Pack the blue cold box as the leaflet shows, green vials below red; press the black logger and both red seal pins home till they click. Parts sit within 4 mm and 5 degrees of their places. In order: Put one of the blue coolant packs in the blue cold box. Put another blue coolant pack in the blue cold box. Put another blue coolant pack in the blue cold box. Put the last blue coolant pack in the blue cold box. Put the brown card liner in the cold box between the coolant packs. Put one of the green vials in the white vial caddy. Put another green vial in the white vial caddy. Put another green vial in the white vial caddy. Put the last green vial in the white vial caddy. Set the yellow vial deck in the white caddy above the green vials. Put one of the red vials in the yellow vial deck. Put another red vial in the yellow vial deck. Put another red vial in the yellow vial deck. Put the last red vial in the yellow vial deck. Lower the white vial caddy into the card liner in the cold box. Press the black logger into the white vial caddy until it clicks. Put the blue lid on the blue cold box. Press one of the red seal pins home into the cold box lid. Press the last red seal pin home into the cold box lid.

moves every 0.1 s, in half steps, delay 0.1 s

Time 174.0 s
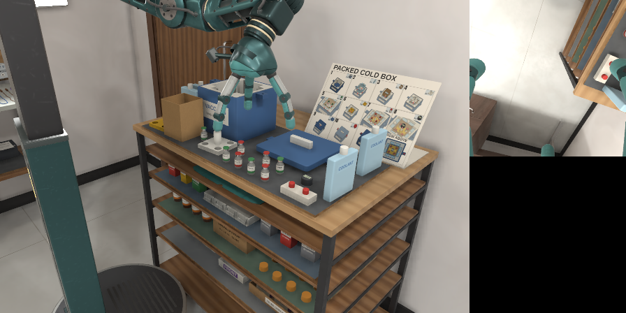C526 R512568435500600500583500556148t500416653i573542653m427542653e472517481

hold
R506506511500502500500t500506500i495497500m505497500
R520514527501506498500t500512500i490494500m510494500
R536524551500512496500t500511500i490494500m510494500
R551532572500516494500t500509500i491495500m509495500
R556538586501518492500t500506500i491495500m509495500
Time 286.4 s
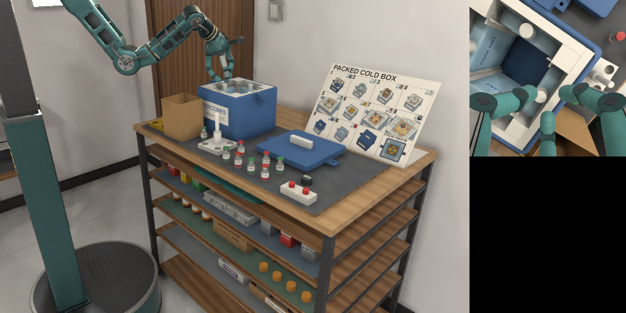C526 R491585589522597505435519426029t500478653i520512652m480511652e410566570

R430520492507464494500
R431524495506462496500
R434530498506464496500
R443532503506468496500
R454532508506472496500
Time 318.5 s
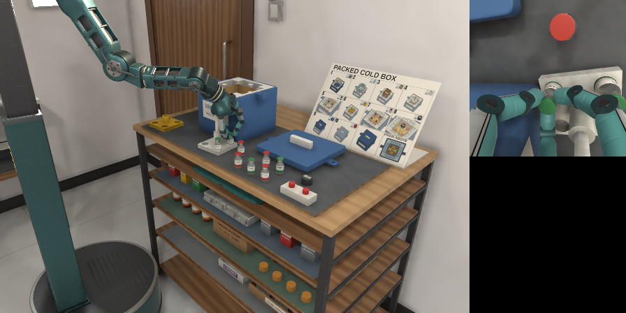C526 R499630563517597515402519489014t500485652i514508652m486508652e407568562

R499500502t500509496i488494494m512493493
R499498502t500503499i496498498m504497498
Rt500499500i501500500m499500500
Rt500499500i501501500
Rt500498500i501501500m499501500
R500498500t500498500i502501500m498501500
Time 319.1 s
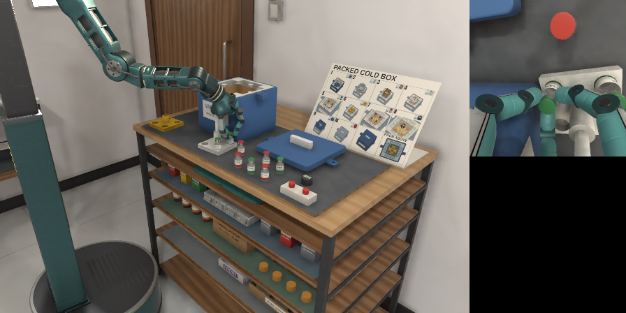C526 R498630563517597515402519489018t500483652i516509652m485509653e407568562

R500486500t500494500i505503500m495503500
R500470500t500493500i505503500m494503500
R500448500
R500432500
R500422500
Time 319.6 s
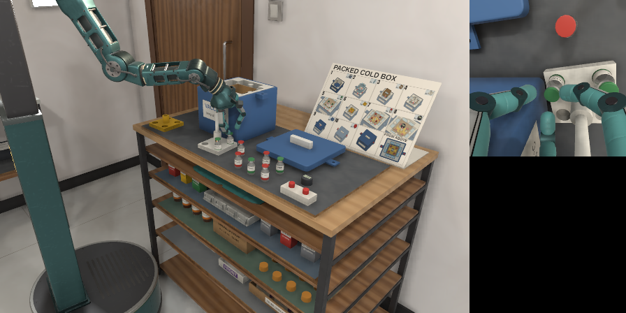C526 R499622563517597515402519489032t500476652i521512652m479512653e406569562

R500422500
R500420500
R498420499
R494422500
R480428503
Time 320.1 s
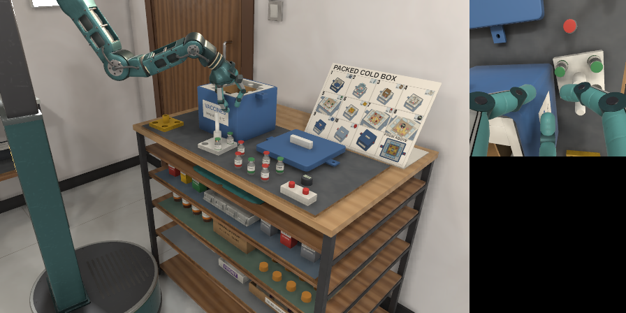C526 R498601563518597515403519489033t500476652i522512652m478512653e408568562

R443452508
R407476513500498500500
R386496516
R382508516
R384516517
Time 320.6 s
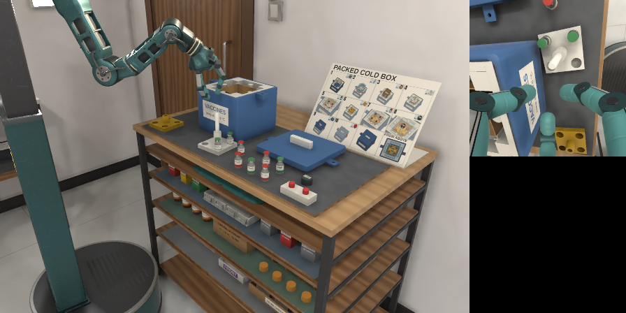C526 R478592566518597515403520488033t500475652i522512652m478512653e397573563

R386518516499498502500
R397516516
R411514513499500502500
R436510509
R461506506
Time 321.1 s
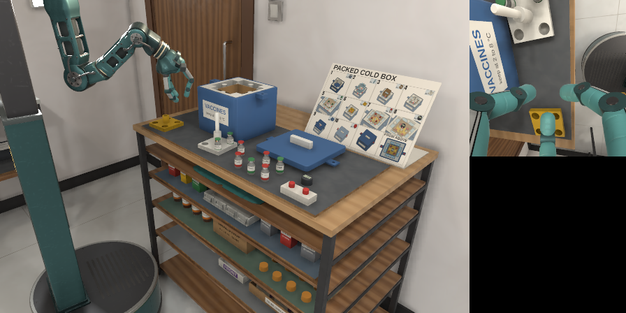C526 R451596570518597514403520488033t500475652i522512652m478512653e370578567

R483502504
hold
hold
R501502498499500502500
R498500499
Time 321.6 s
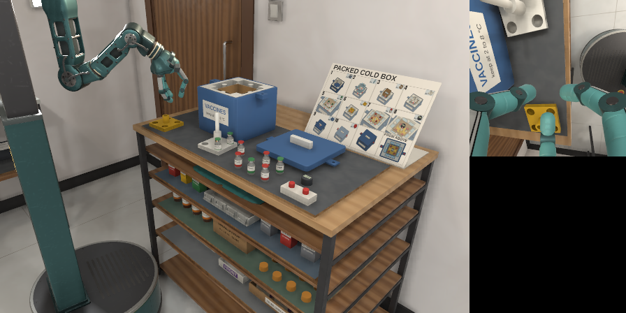C526 R448596570518597514403519488033t500475652i522512652m478512653e365578568

B500500502
B500500506
B500500514
B500500522
B500500529
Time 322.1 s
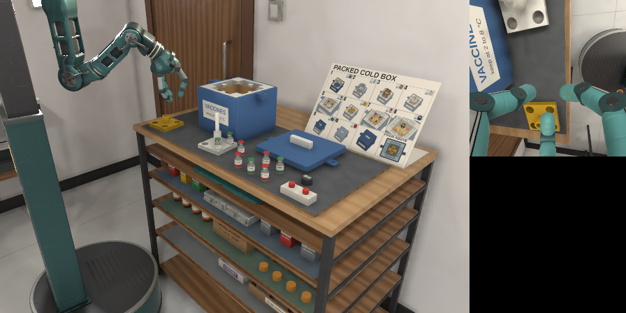C526 R448596573517598514403519485033t500475652i522512652m478512653e365578568

B500500535
R499500502 B500500542
B500500549
B500500555
B500500560
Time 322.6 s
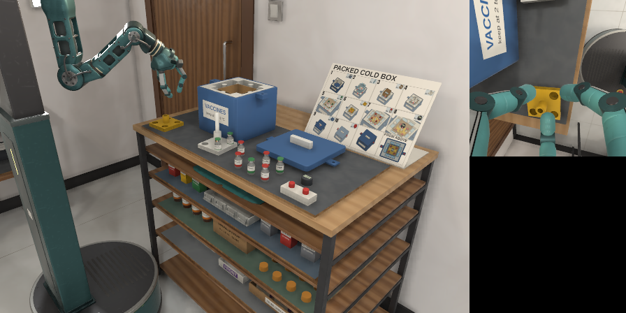C526 R444596587514598516406519471033t500475652i522512652m478512653e363578570

B500500565
R499500502 B500500569
B500500574
B500500577
B500500580
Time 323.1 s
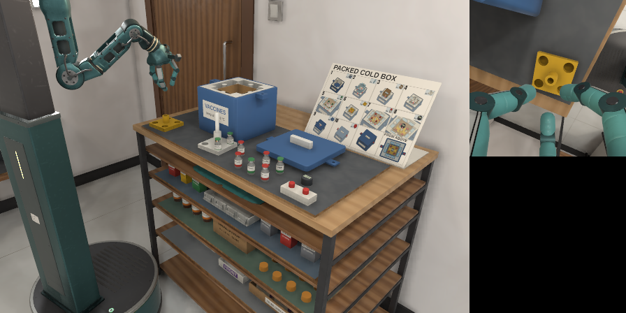C526 R433596610510598519416519449033t500475652i522512652m478512653e360578573

B500500583
B500500586
B500500586
B500500587
B500500587
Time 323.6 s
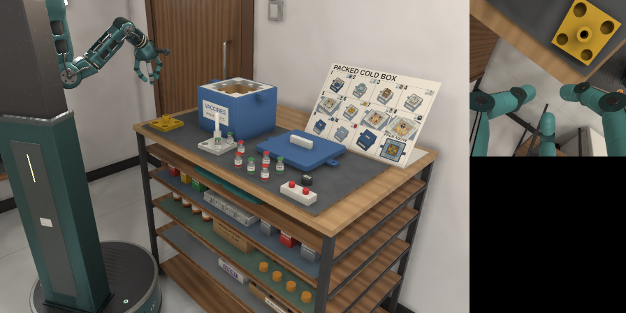C526 R413596633503598522436519425033t500475652i522512652m478512653e354578575

B500500586
B500500584
B500500582
B500500581
B500500577
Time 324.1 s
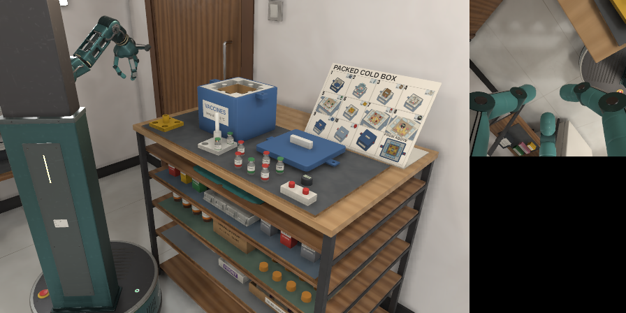C526 R389596647497598522459519411033t500475652i522512652m478512653e348578576

B500500573
B500500569
B500500564
B500500558
B500500552
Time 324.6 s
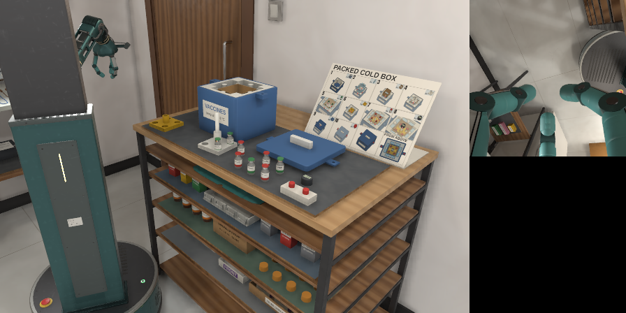C526 R362596655491598520486519403033t500475652i522512652m478512653e344578574

B500500547
R502500501 B500500541
B500500534
B500500526
B500500519
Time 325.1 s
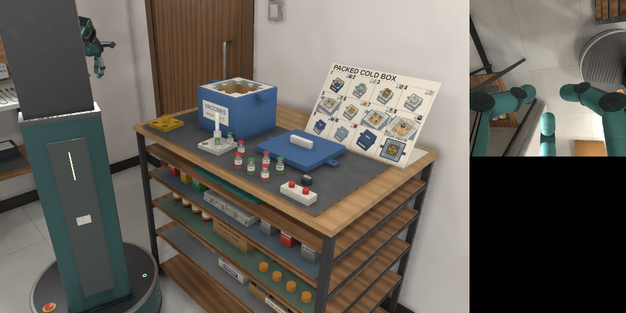C526 R347596655488598518501519402033t500475652i522512652m478512653e341578573

B500500512
R503500499
B496500501
B488500499
B478500499
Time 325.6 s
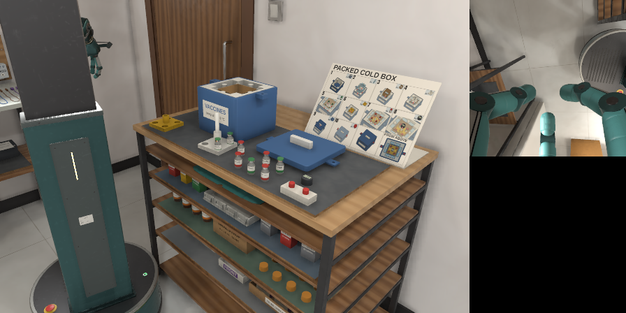C526 R345597655488598518504519402033t500475652i522512652m478512653e340578572

B469500500
B461500500
B454500500
R501498498 B447500500
B442500500
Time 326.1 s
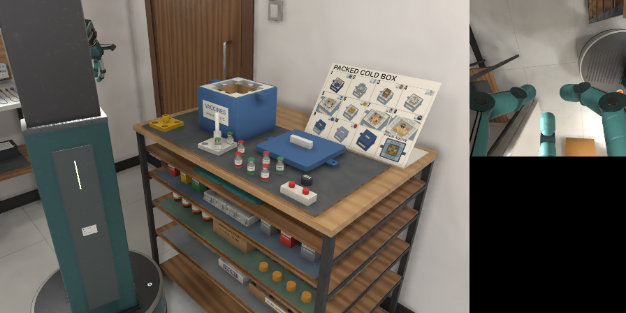C526 R354596637488598518504519402033t500475652i522512652m478512653e349578557

B437500500
B432500500
B430500500
B429500500
B428500501
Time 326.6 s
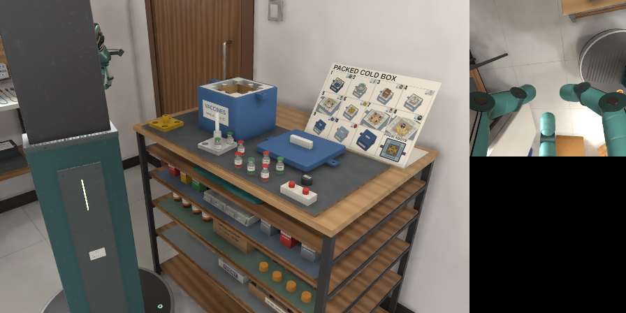C526 R372596607488598518504519402033t500475652i522512652m478512653e365578528

B428500501
B430500500
B433500500
B437500500
B443500500
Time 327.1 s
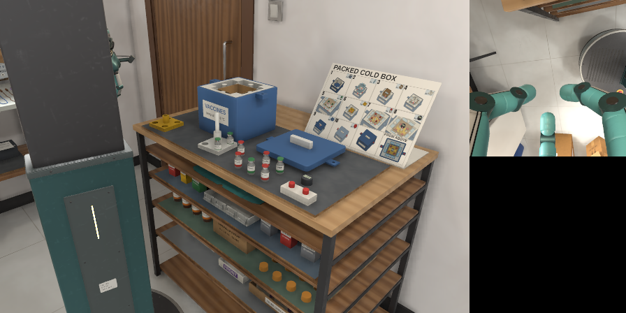C526 R390596575488598518504519402033t500475652i522512652m478512653e384578496

B449500500
B456500500
B463500500
B472500500
B480500500
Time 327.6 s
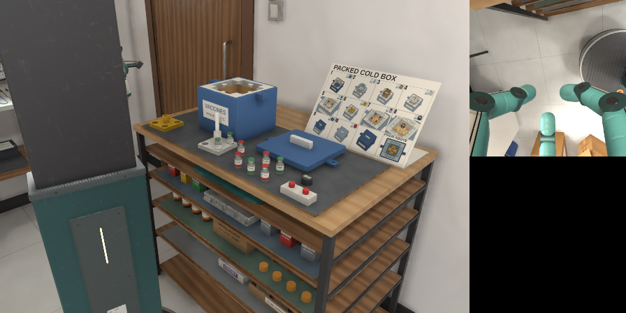C526 R402596554488598518504519402033t500475652i522512652m478512653e396578473

B490500500
B497500499
B500500494
B500500486
B500500478
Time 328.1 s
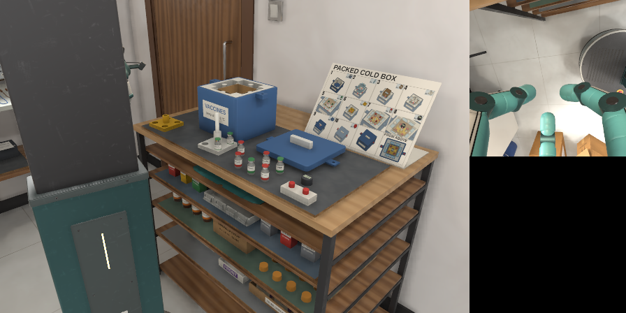C526 R404596551488598518504519402033t500475652i522512652m478512653e399578468

B500500471
R503498497 B500500464
B500500457
B500500451
B500500446
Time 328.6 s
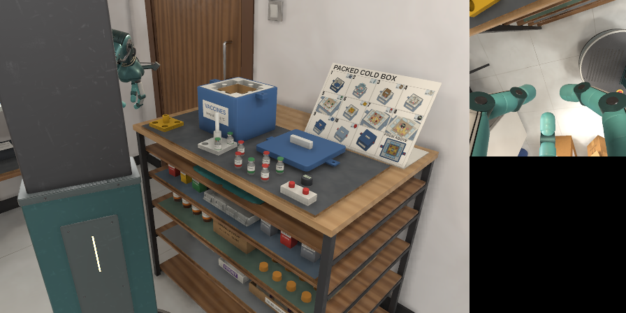C526 R417596550490598520491519402033t500475652i522512652m478512653e401578469

R502500501 B500500440
R503500499 B500500435
B500500430
B500500426
B500500422
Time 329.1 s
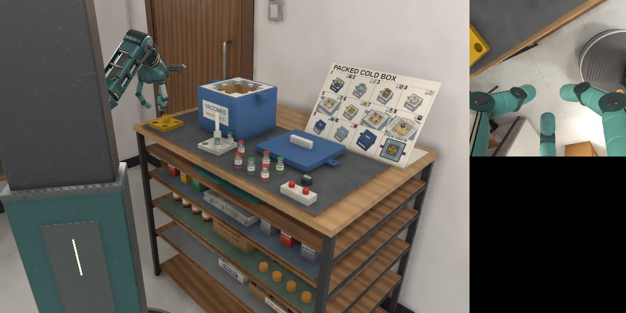C526 R440596546495598521468519407033t500475652i522512652m478512653e405578471

B500500419
B500500417
B500500415
R501500498 B500500414
B500500413
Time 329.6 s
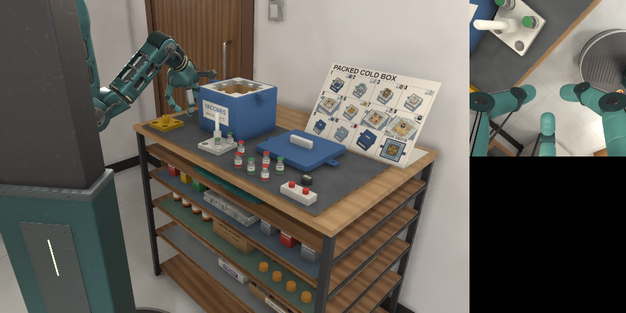C526 R467596533502598522442519421033t500475652i522512652m478512653e411578471

B500500413
B500500414
B500500416
B500500418
B500500420
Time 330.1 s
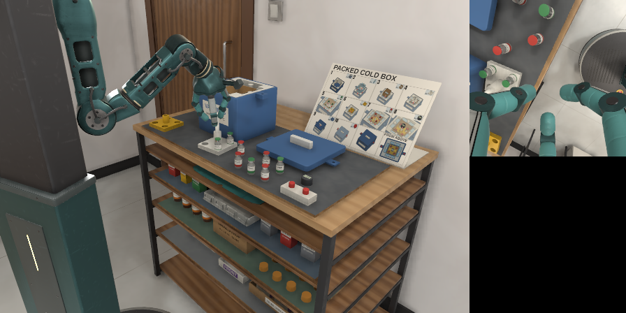C526 R487596513508598520422519440033t500475652i522512652m478512653e417578470

B500500423
B500500427
B500500431
B500500437
B500500443
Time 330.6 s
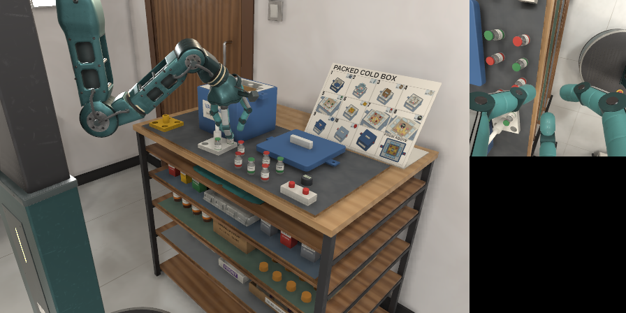C526 R502596487513598517408519466033t500475652i522512652m478512653e421578467

R499500502 B500500448
B500500453
B500500461
B500500468
B500500475
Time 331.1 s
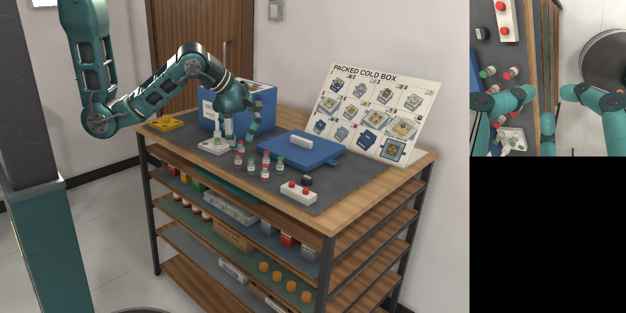C526 R506596471516598515403519482033t500475652i522512652m478512653e424578464

B500500482
R499500502 B500500489
hold
hold
hold
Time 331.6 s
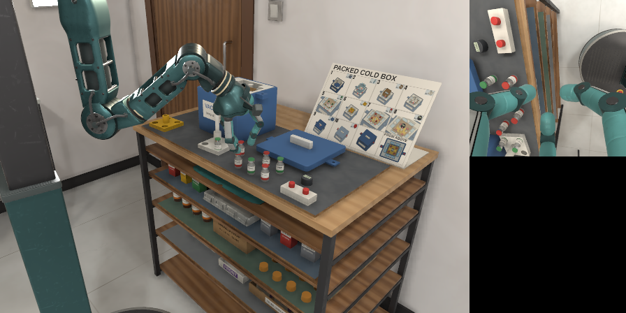C526 R507596466517598514403519487033t500475652i522512652m478512653e424578464

R510508513498494499500 B500500500
R522516526496486500500
R538526547493478502500
R553536563491470501500
R559542575489466500500
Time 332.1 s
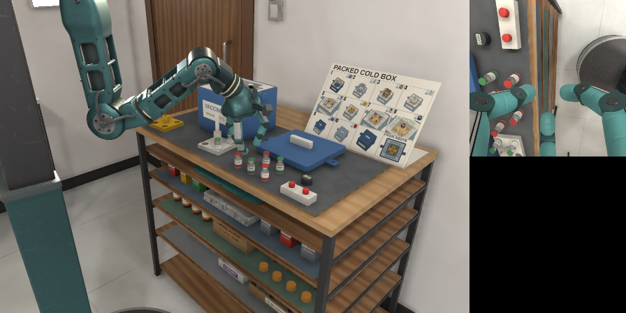C526 R512601473515598512405517475033t500475652i522512652m478512653e428578463

R560544582489464500500
R560544583487464499500
R559542585488464497500
R556542586488464497500
R555540586487464499500
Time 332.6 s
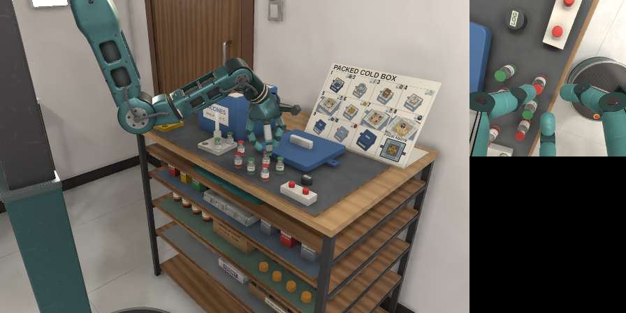C526 R528612495512599504418512444033t500475652i522512652m478512653e443576467

R547536578488468497500
R540530567490472498500
R527520547494480498500
R516510530498488499500
R506504513
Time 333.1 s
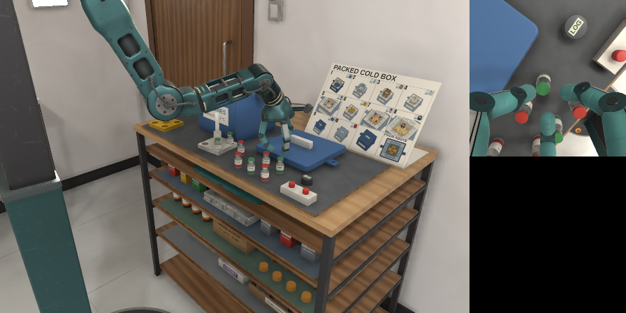C526 R538620512512599498434506425033t500475652i522512652m478512653e458571476

hold
R500500500
hold
R500502500
R501510498498500499500
R501522498
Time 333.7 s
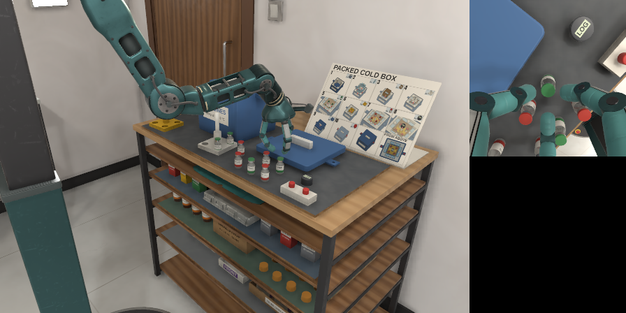C526 R539621513512599498435506424033t500475652i522512652m478512653e459570476

R502532501
R502538501
R500534500501500498500
R500526500
R500518500
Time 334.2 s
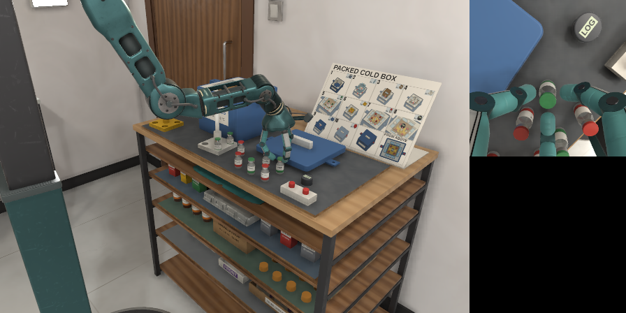C526 R539629513512599497435506424033t500475652i522512652m478512653e459570477

R500510500
hold
hold
hold
Rt500505500i496498500m505497500
hold
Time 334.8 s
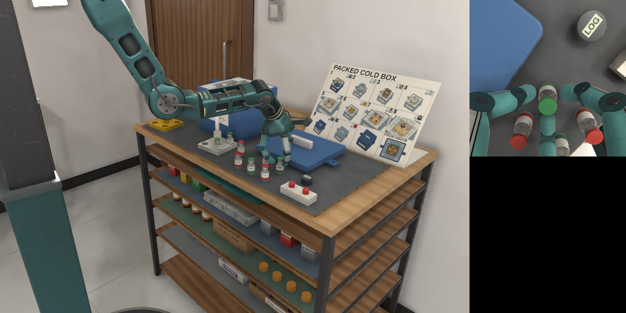C526 R539631513513599498435506424033t500476652i522512652m478512653e459571476

Rt500505500i496498500
Rt500505500i496498500m505497500
Rt500505500i496498500m505497500
Rt500505500i496498500m505497500
Rt500503500i496498500m501499500
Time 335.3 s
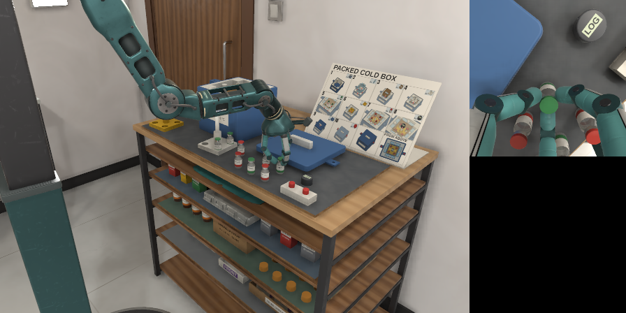C526 R539631513513599498435506424019t500483653i516509652m485509653e459571476

Rt500503498i496498498m505497497
Rt500508495i490494494m512493493
Rt500511494i486492492m516491491
R500492500t500509496i489494494m512493493
R498478499
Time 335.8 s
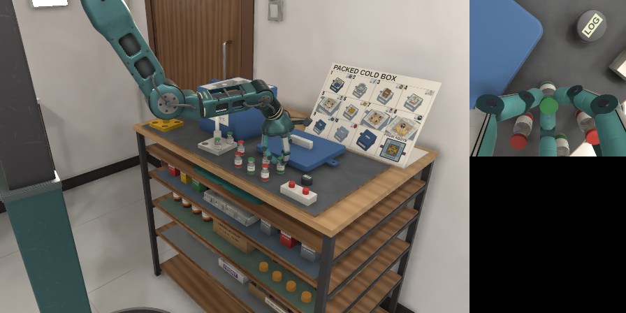C526 R539631513513599498435506424015t500485652i514508652m487508652e459571476

R485458500499498502500
R461436502500494504500
R436432509500488504500m512493493
R417442521500484504500t500510495i487493493m514492492
R404458536500482504500t500511494i486492492m515491491
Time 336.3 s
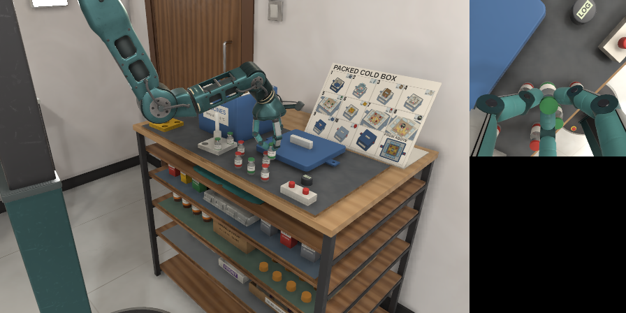C526 R529618514511599499440506420015t500485652i515508652m487508652e454573475

R400472547499482504500t500512494i485491491m516491490
R400484553499482502500
R402490558499480502500
R404496559499480502500
R403500561501480503500
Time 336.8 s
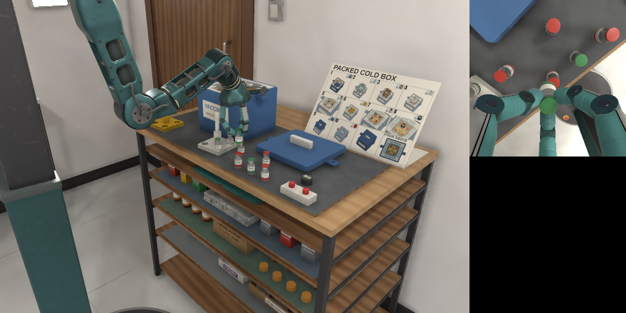C526 R506612525510599500452505412014t500485652i514508652m487508652e441576474

R405504562502480501500
R407508567502478501500
R418518573501478503500
R432528581501480503500
R455534583502482501500
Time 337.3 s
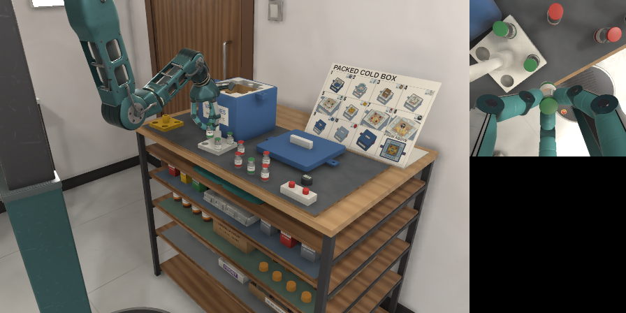C526 R479614545509600502472504404014t500485652i514508652m487508652e433577474

R479536576502486501500
R496532561502492501500
R501522541502496501500
R502512522500496500500
R503506510t500510495i488493493m513492492
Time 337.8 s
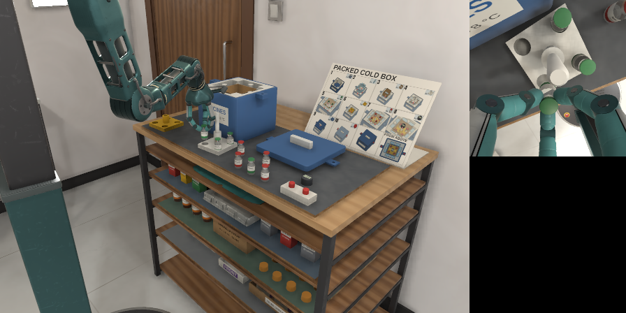C526 R475622561509600503481504402014t500485652i514508652m487508652e436575483

Rt500508497i490494495m511493494
R502500501
hold
Rt500508496
hold
